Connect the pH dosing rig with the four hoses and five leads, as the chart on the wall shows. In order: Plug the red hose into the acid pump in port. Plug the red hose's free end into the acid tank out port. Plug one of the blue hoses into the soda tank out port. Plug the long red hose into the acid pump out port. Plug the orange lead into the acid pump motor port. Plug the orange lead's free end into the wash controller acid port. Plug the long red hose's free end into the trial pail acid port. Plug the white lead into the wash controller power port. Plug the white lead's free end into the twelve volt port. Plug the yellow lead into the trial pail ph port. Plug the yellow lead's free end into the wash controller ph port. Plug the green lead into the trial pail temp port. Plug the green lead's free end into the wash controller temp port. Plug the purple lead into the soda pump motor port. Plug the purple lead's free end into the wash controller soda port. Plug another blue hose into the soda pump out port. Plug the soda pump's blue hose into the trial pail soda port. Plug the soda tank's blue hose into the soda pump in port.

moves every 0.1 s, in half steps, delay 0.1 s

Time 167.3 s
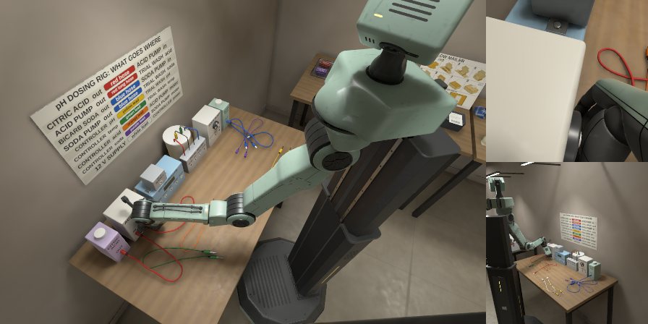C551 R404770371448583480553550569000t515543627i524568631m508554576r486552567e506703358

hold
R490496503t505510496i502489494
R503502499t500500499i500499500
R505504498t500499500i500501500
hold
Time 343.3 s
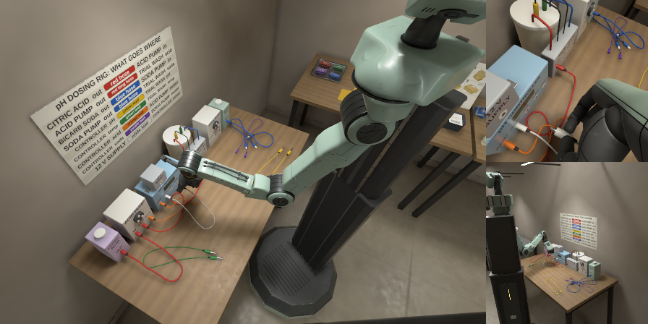C551 R445738400459588474535541584000t522542628i525567630m508554576r487552568e542702378

R482522504t501505498i501493496
R493518506t501506498
R499506504t501505498
Rt501504499i501494497r500500499
Rt501503499i501495497
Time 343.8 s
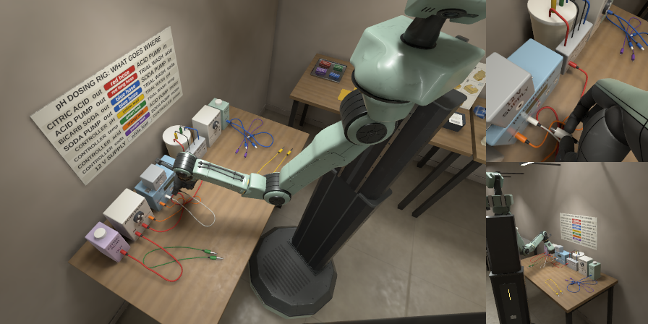C551 R440741400460587471531542585000t522542628i525567630m508554576r487552568e540701379

Rr500499500
Rm500500501
R490500505
R474502514499506497500
R460502521498510495500
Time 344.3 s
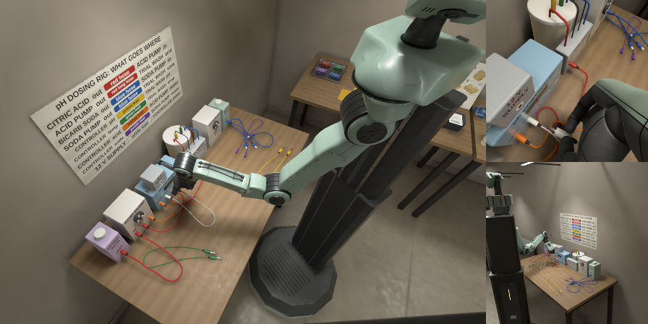C551 R439741400460587471532542585000t522542629i525567630m508554576r487551567e537700379

R457502524498510493500t501504499r500500501
R462502522498508495500
R471500515t501505498i501494496
R484498509t501506498i502493496m500500499r500500499
R494498504t500505498i501494497
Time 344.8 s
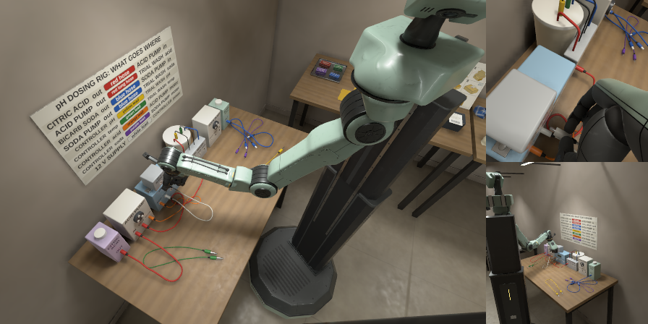C551 R429742406462588472539543581000t523542629i525567630m508554577r487551568e526693382

Rt500504499i501495497
hold
Rm500500501r500500501
hold
hold
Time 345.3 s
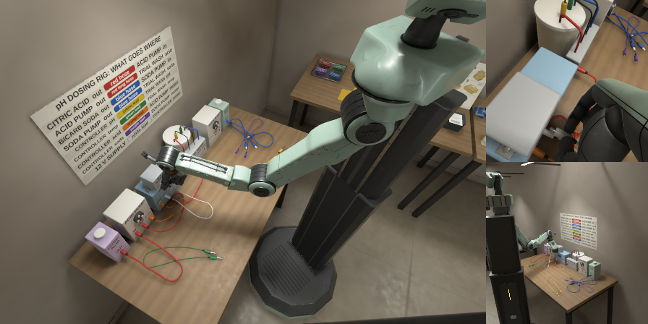C551 R429742406462588472539543581000t522542629i525567631m508554576r487551568e526693382

R497500501
R493500502
R488500504
R487500506
hold
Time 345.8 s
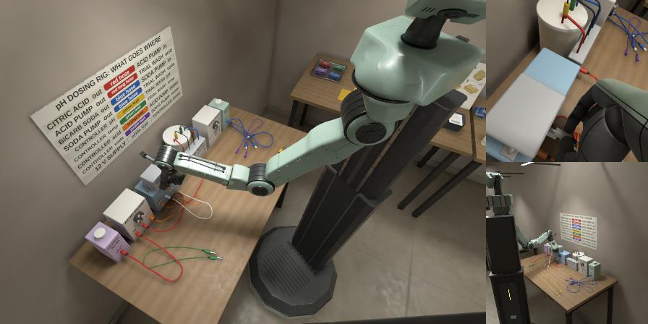C551 R427742407462588472539543582000t522542629i525567631m508554577r487551568e524692383

R497498501
Rt502505498i501494496
Rt502506498i501493496m500500499r500500499
Rt502507497i502492495
Rt502511495i502489493m500500501r500500501
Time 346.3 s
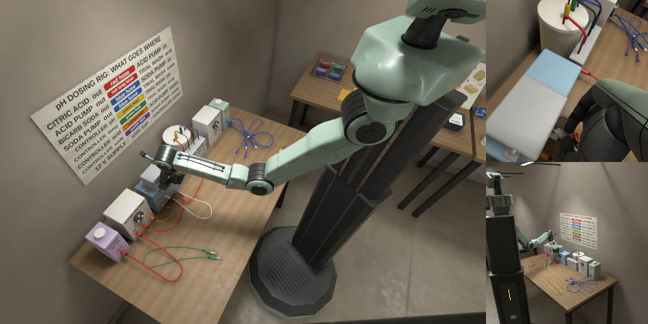C551 R426742407462588472539543581000t522542629i525567630m508554576r487551568e524692383

Rt504518491i504483488
R495500502t504521489i505480486m500500501r500500501
R492500504i505479486m500500499r500500499
R487498506t504521489
R482496508i505479485
